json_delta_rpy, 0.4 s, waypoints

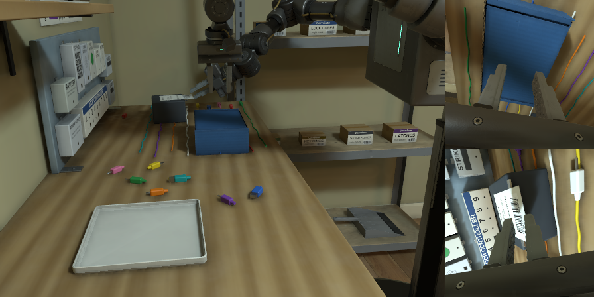R 664 -331 89, 87 -6 -49, -49 -12 -86, 14. L 557 -12 168, 1 -14 -99, 99 12 0, 34. Base. Camera 489 1053 371, 6 -94 -33, -100 -5 -2

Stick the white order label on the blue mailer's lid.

{"right": {"position": {"x": 16.2, "y": -0.1, "z": -8.9}, "rotation": {"roll": 0.0, "pitch": -0.3, "yaw": 0.0}, "grip": 0.04}, "left": {"position": {"x": 0.0, "y": -0.5, "z": -0.5}, "rotation": {"roll": 0.0, "pitch": -0.2, "yaw": -0.1}, "grip": 0.32}, "base": {"forward": -0.5, "left": 0.0, "turn_left": -0.1}}
